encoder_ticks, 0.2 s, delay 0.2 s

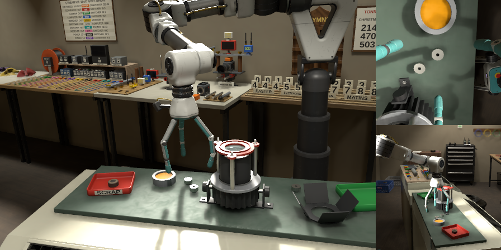R joints 61 80 -83 113 76 -72 -101, 440 -464 928, -1 1 -100, -73 69 1, 124, tips 0 -68 199, 59 34 200, -59 34 199. Torso joints 497. Base. Camera 1385 -335 1364, -94 -12 -32, -11 99 -5
2738,2953,1102,3335,2915,1228,895,124,0,-68,199,59,34,200,-59,34,199,497,0,0,2048

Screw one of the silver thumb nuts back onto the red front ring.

2711,2936,1079,3310,2884,1275,891,124,0,-68,199,59,34,200,-60,34,199,498,0,0,2048
